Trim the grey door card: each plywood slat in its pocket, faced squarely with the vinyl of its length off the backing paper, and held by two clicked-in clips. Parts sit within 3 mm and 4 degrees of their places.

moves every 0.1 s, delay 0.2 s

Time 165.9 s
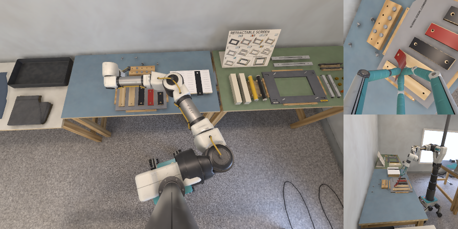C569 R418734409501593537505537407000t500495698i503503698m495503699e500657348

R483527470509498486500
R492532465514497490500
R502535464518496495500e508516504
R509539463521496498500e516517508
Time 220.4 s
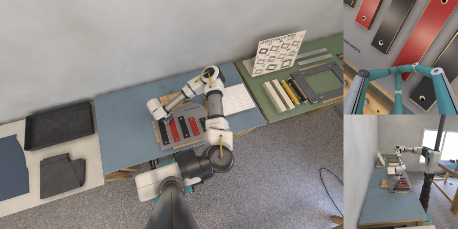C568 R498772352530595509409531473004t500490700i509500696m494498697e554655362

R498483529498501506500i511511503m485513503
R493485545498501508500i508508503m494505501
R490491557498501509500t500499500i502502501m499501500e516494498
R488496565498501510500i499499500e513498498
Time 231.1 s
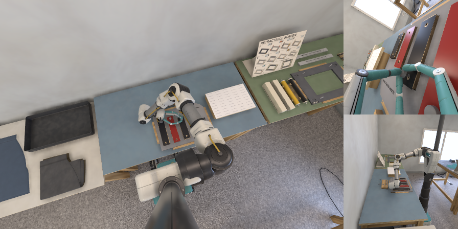C569 R521771349594533491468594505008t500496696i513504698m488503698e511676351

Rt500500499i488498496m512499496
R499498499t500499500i500499500m501500500
Ri501500500m499500500
R499497499t500498501i501501500m499501500
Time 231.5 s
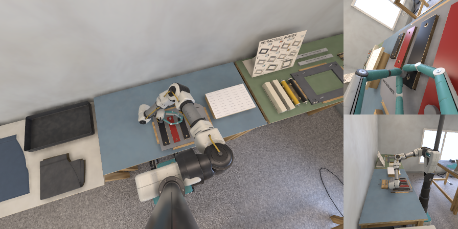C569 R521771349594533491468594505009t500495696i514504699m487503698e511676351

Rt500498501i501502500m499501500
R500497499t500497500i502502500m498502500
R501493499501500505500t500490501i505505500m495505500
R501487499501500514500t500488502i504505500m496505500
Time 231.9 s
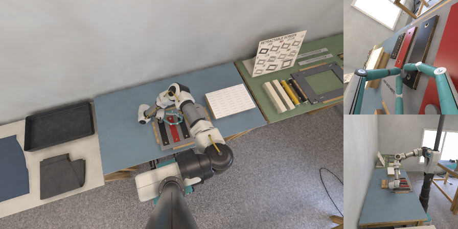C569 R521771349594533491467594505014t500493697i516505699m485504699e511676351

R502483499502500523500t500490503i501504501m497504501
R503484499503500530500t500494502m499502501
R504488498503500534500m500502501
R504491498503500536500e584463514
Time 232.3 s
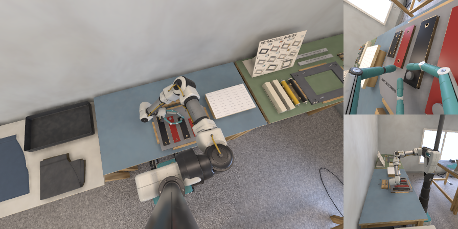C569 R521768349585552492448585506030t500480699i519511700m481510699e523663357

R504492497502500536500t500499500e597475507
R505493497502500536500e608490497
R505493498502500534500e606499488
R504493499502500530500e593502482
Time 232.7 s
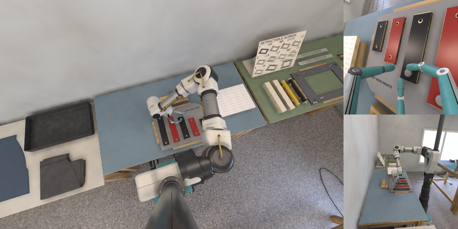C569 R521767349553585495416553508031t500478699i519511700m481511700e553653360

R503496499502500522500e566501483
Re536502489
hold
hold
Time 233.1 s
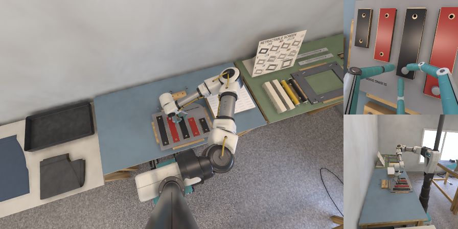C569 R519767349532595497406532509031t500478699i519511700m481511700e575654355

hold
hold
R500498498
hold
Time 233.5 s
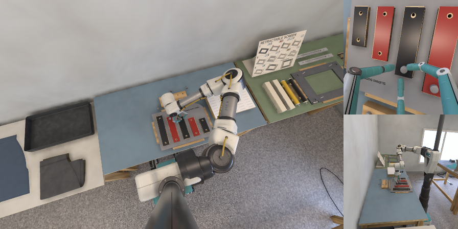C569 R519767349531595497405531509031t500478699i519511700m481511700e577654355

R499499499t500505500i495497500m505497500
R499501499
R499503499t500505500i495497500m505497500
R500504499t500505500i495497500m505497500
R500504499t500505500i495497500m505497500
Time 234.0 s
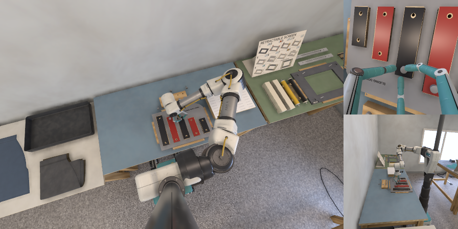C569 R519768349531595497405531509020t500483699i514508700m486508700e577654355

R500504499t500505500i495497500m505497500
R499504498t500505500i495497500m505497500
R499504498t500505500i495497500m505497500
R499506498t500505500i495497500m505497500
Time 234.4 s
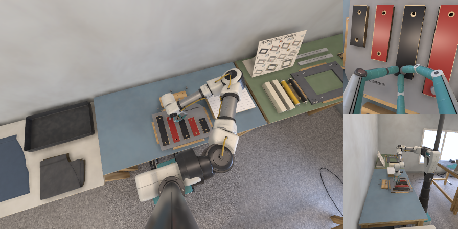C569 R520770349531595497405531509007t500490699i508504700m492505700e577655355

R499509499t500505500i496498500m504497500
R499513499t500502500i498499499m502499499
R500518499t500505498i492497497m507497497
R502519499
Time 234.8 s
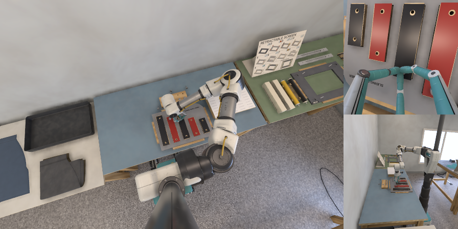C569 R519771350531595497405531509000t500492701i506500700m495500699e576656355

R503517498t500507497
R505516498
Rt500518493i480497495m518497495
Rt500528488i469491487m530491487
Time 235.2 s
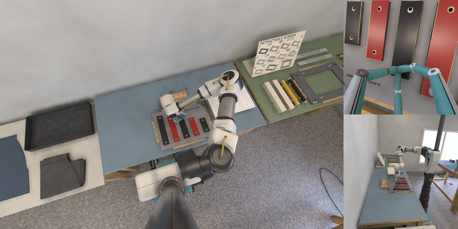C568 R519773351531595498405531509005t500489700i506495696m495495696e576658357

Rt500532486i464488484m535488484
R506513497i467487484m532487484
R505507497t500521491i478493491m522493491
R505500498499501501500t500503497i499505500m501505500
R502491503500503502500t500490500i513513504m487514504
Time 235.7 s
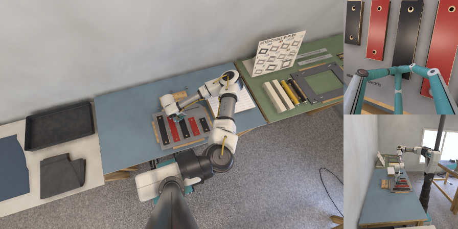C568 R519773352531595498405531509002t500491700i504495696m496495695e576658357

R496482511501505504500t500488500i514514504m484515504e511487497
R485482526503509507500i514514504m483514504e508486498
R475487540503513510500m493505501
R469494549504516512500i502502500m499500500
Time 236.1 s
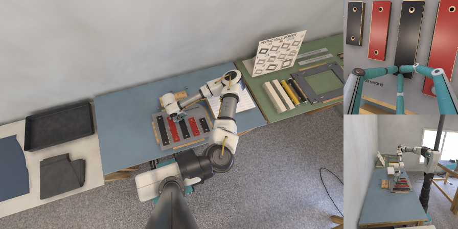C569 R518770352528596497405528513024t500481699i516507699m484509699e578654354

R467497554504517513500i499499500
R467498555504517513500
R469498554504516513500e496505501
R472499547504514512500e494504502
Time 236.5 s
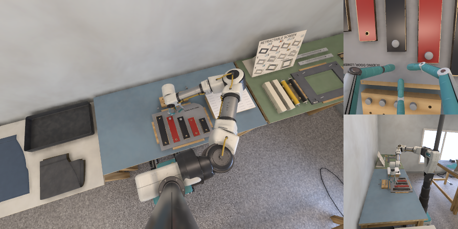C569 R508768368515599497406515531031t500479699i519511700m481511699e577655354

R477498539504512510500m501500500
R485499525
R492498512
R497499503501502501500
